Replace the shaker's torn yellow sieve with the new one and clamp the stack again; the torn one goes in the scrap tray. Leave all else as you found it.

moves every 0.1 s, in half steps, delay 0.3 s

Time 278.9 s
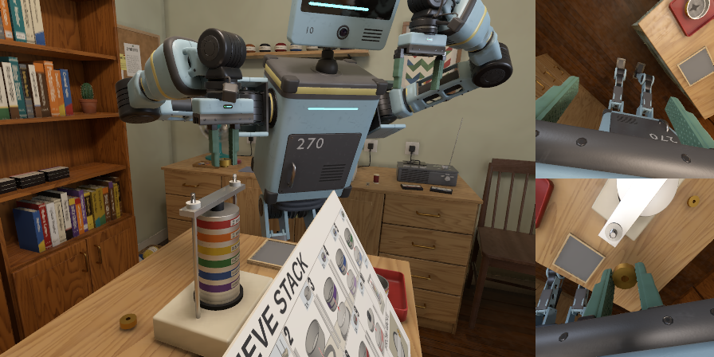C514 R481536412500600501412501452027e421507457 L599497469500600499404500471110e662478496

R514516475
hold
R500502498
hold
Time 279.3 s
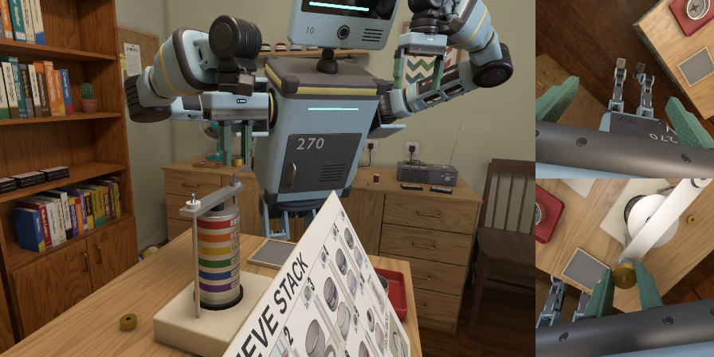C514 R487535401500600501412500452027e431505448 L599497469500600499404500471110e662478496

hold
R496506509
R492510517e485500513
R491510514e487498511
R494510507e492502506
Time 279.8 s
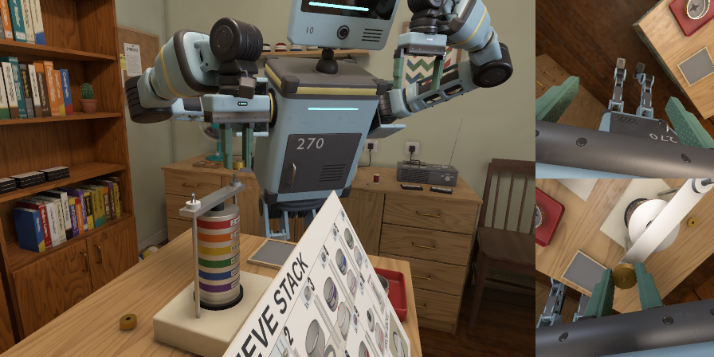C514 R488536400500600500412500452027e432506447 L599497469500600499404500471110e662478496

R499512504e495502505
R500514500
R500510500
hold
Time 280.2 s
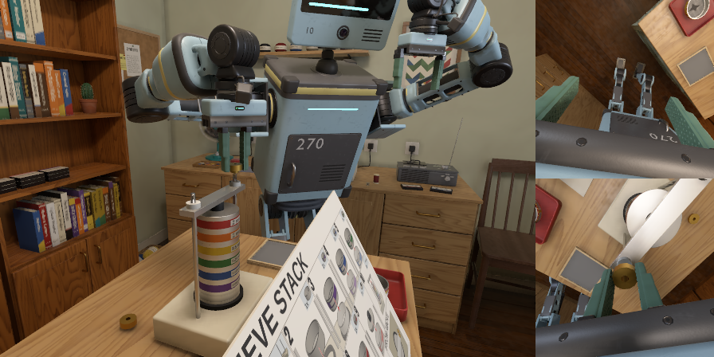C514 R486538403500600500412500452027e429506450 L599497469500600499404500471110e662478496

hold
L500500500
hold
R500504500
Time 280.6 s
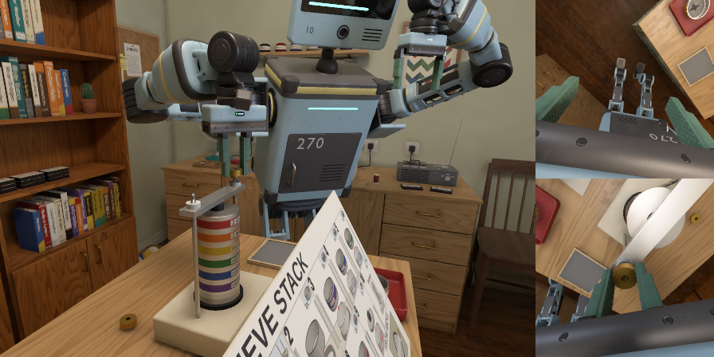C514 R486540403500600500412500452027e428507450 L599497469500600499404500471110e662478496

R500508500
R500508500
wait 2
R500500498498518500500
R500500498498542500500
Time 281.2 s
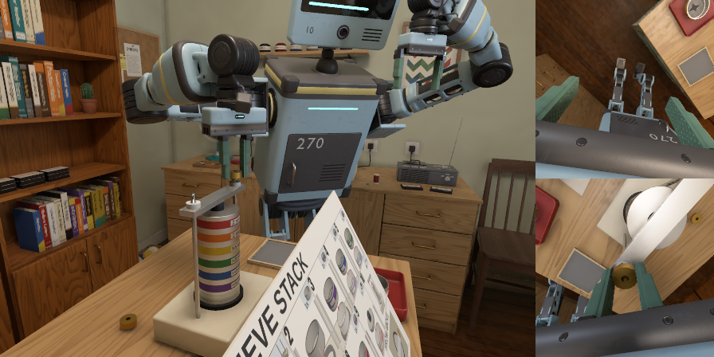C514 R486542403500600501412500452027e428507450 L599497469500600499404500471110e662478496

R500500498500572500500
R500500498498594501500
R500500498498604501500
R500500498500608500500e500496500
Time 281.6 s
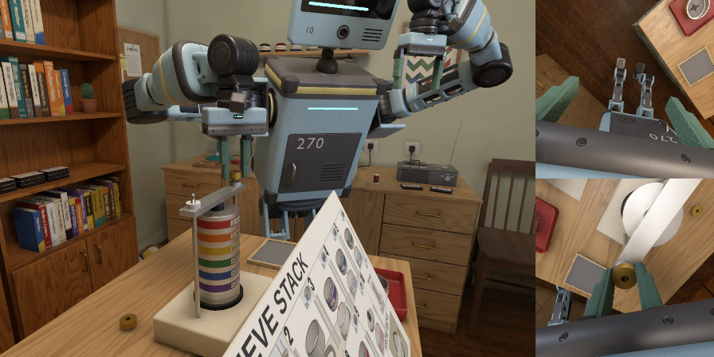C514 R486542403500600500406500466027e428507450 L599497469500600499404500471110e662478496

R500500498500608500500
R502500499500606502500
R502500499500606502500
R502500499500606500500e497492503
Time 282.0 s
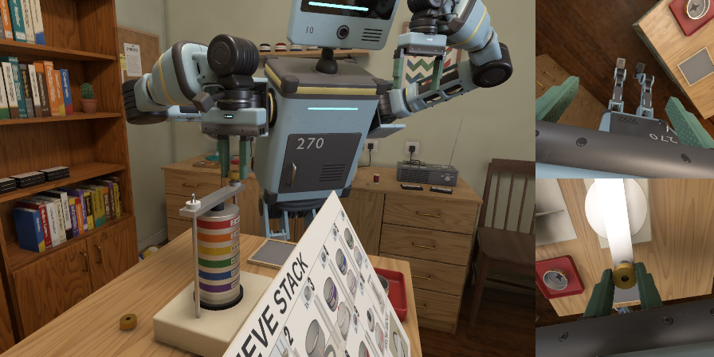C514 R486542403500600500409500541027e428507450 L599497469500600499404500471110e662478496

R502500499498608500500
R502500499498608501500
R503500497500608500500
R503500497500606500500
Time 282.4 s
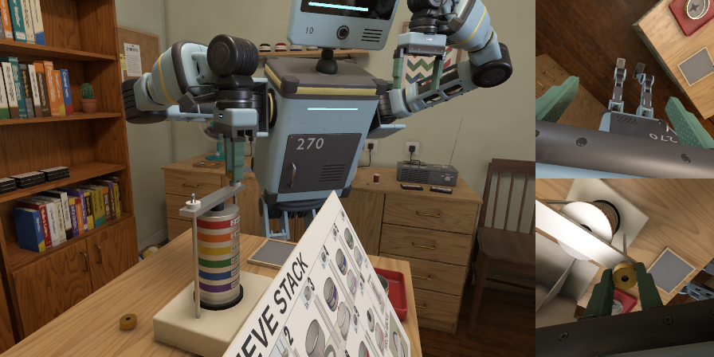C514 R486542403500600500466500594027e428506451 L599497470500600499404500471110e662478496

R503500497498606500500
R503500497498608500500e502492499
R503500497500608500500
R503500495498606501500
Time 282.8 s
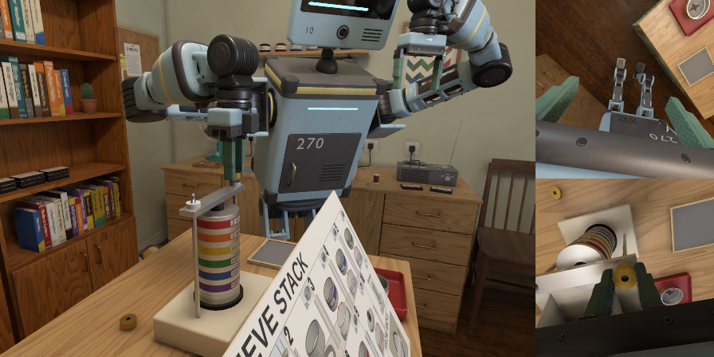C514 R486542404500600500546500589027e428506451 L599497470500600499404500471110e662478496

R501500494498606501500
R501500494498608501500
R501500494498608501500e502492499
R501500494498608501500
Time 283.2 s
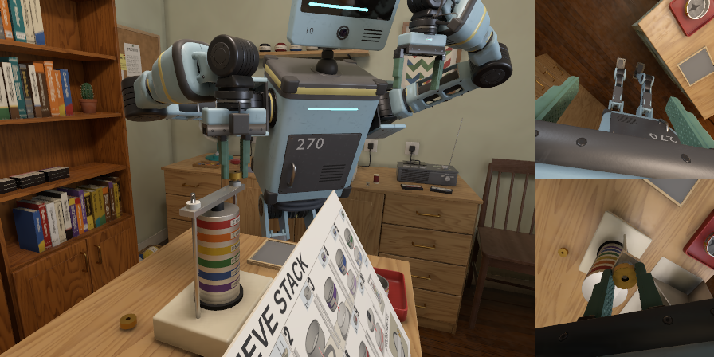C514 R486542404500600500596500528027e428506451 L599497470500600499404500471110e662478496

R501500496498606501500
R501500496500606502500
R499500496500608502500e502494499
R499500496500608502500
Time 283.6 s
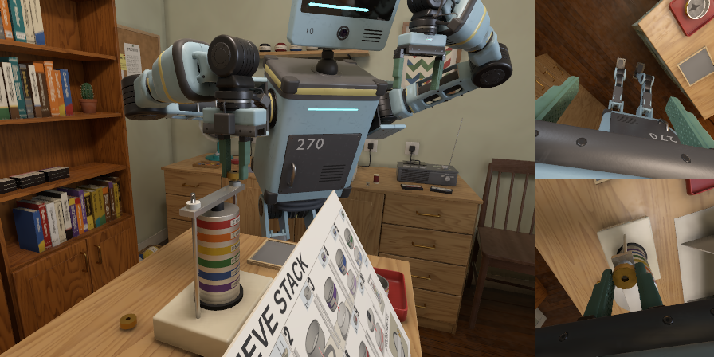C514 R486542404500600500586500448027e428505451 L599497470500600499404500471110e662479496

R499500496500606502500
R499500496500600502500
R499500496500562502500
R499500498500522500500
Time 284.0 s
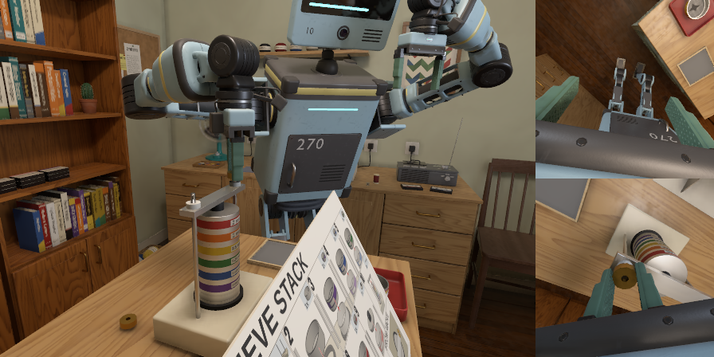C514 R486542404500600500522500402027e428505451 L599497470500600499404500471110e662479496

hold
hold
R499500498500492500515
R499500498500478502510
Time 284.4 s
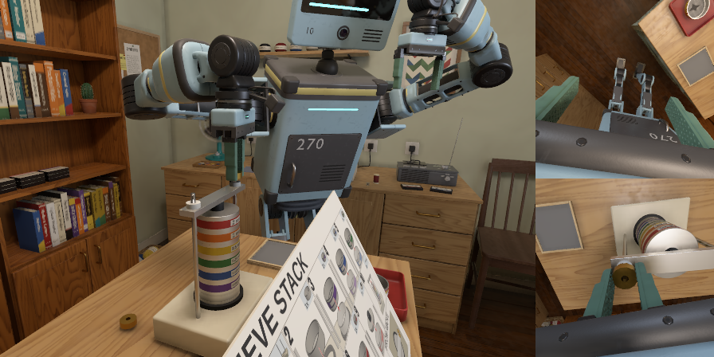C514 R486542403500600500474500403027e428505451 L599497470500600499404500471110e662479496

R500500498500442500500e502494499
R502500500500408500500
R500500500500394500500
R500502500500392500500
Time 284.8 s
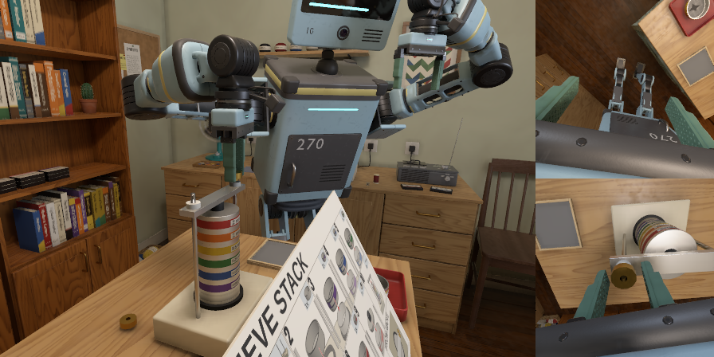C514 R486542403500600500481500402038e428505451 L599497469500600499404500471110e662479496

R500500500500390500500
R500500502500390500500e497498503
R500500502500390500500
R500500500500390500500
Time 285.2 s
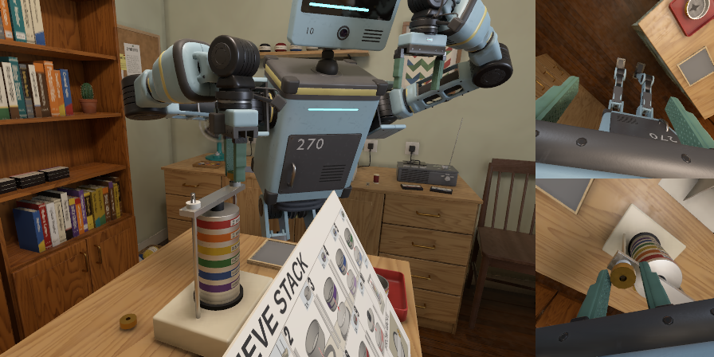C514 R486542403500600500553500415037e428505451 L599497469500600499404500471110e662479496

R500502500502390500500
R500500498500392500500
R500500500500392500500e500498500
R500500500500392500500
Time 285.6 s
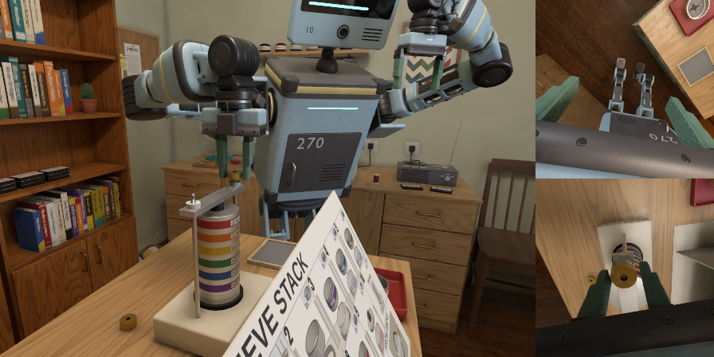C514 R486542403500600500599500483037e428505451 L599497469500600499404500471110e662478496

R500498500500392500500
R498500500500390500500
R500500500500390500500e500500500
R500500500500392500500
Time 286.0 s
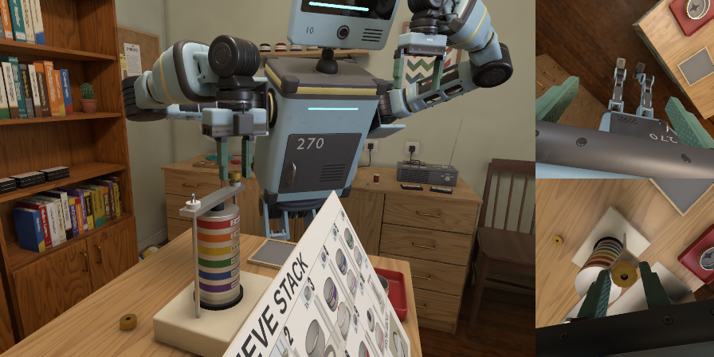C514 R486542403500600500579500561037e428506451 L599497469500600499404500471110e662478496

R500500500500392500500
R500500500502390500500
R500500500502390500500e500498500
R500500500500392500500
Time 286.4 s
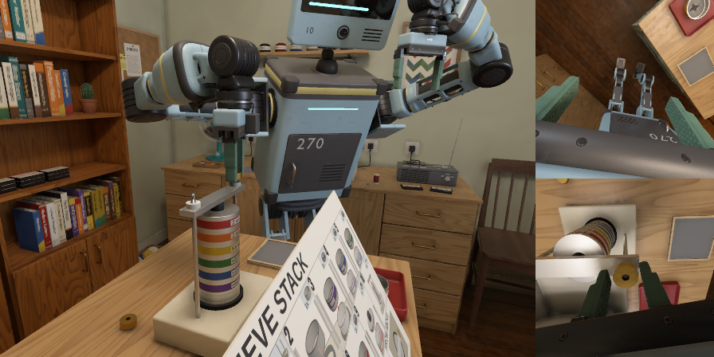C514 R486542403500600500508500600037e428506451 L599497469500600499404500471110e662478496

R500500500500392500500
R500500500500390500500
R500500500500390500500
R500500500502392500500e500496500
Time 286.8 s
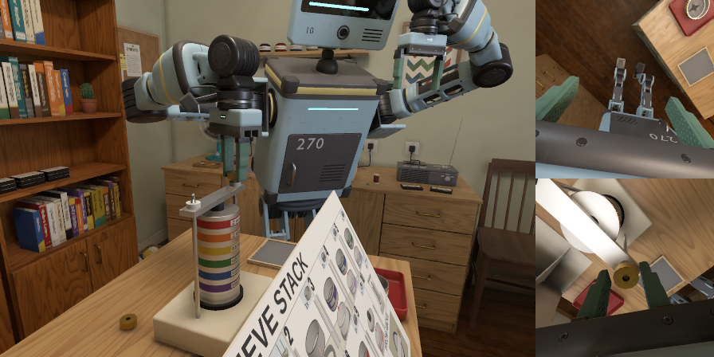C514 R486542403500600500432500573037e428507450 L599497469500600499404500471110e662478496

R500500500502392500500
R500500500500400500478
R500500500500444500500
R500500500500498500500
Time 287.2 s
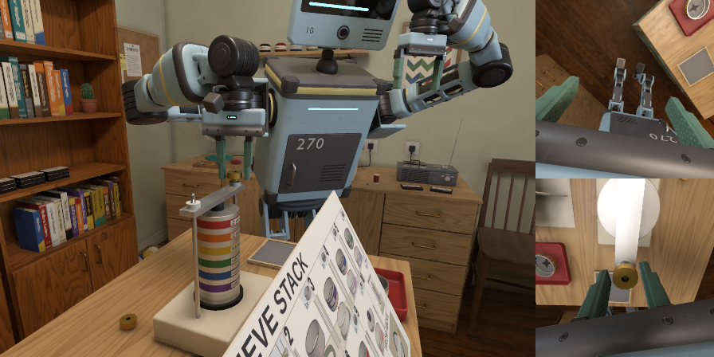C514 R486542403500600500400500499037e428507450 L599497469500600499404500471110e662478496

R498500500500554500500
R498500500500592500500
R500500500500608500500e497494503
R500500500500610500500
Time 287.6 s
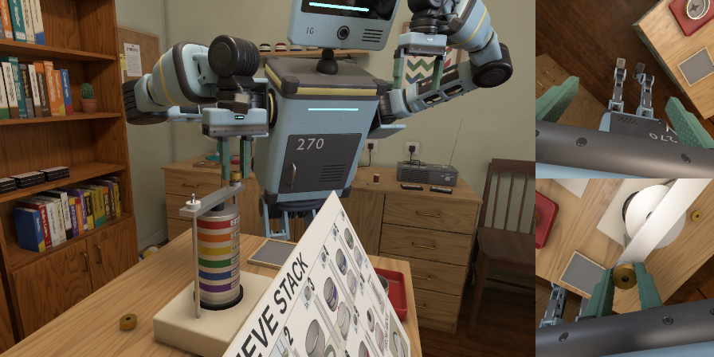C514 R486542403500600500410500456027e428508450 L599497469500600499404500471110e662479496

R500500500500608500500
R500500500500608500500
R502500500498608500500
R502500500498610501500e500496500
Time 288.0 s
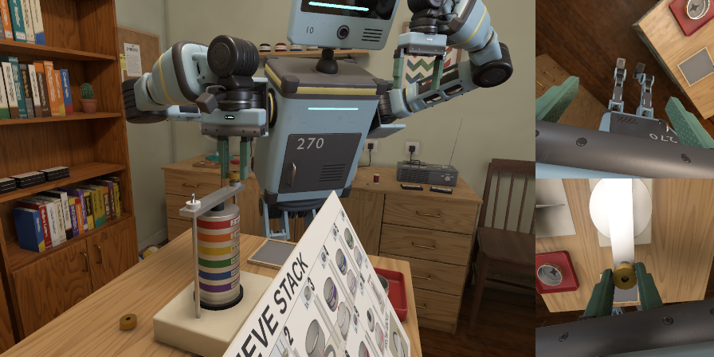C514 R486542403500600500405500532027e428507450 L599497469500600499404500471110e662478496

R502500499500610500500
R502500499500610500500
R502500499500608500500e502494499
R502500499500608500500
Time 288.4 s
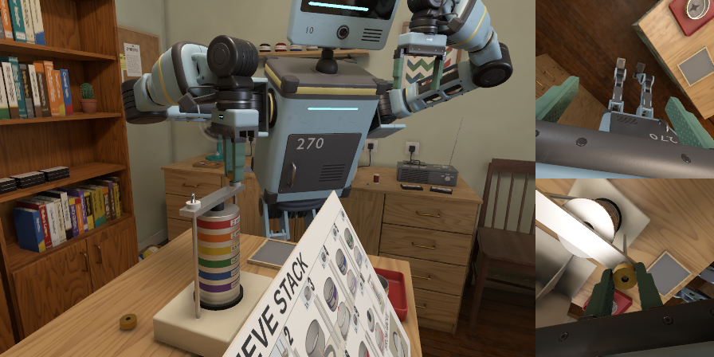C514 R486542403500600500460500592027e428507451 L599497469500600499404500471110e662478496

R503500497500610500500
R503500497500610500500
R503500497500610502500e502494499
R501500496500610502500
